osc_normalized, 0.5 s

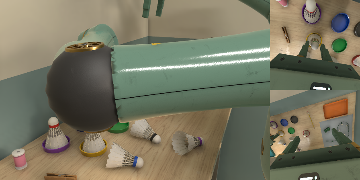R 567 -235 335, 18 0 -98, -1 -100 -1, 110. L 562 170 82, 18 0 -98, 0 -100 0, 39. Camera 214 593 371, 43 -83 -35, -89 -46 -1

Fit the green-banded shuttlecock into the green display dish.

[0.000, 0.000, 0.000, 0.000, 0.000, 0.000, -1.00, -0.001, 0.000, 0.051, 0.000, 0.000, 0.000, 0.61]
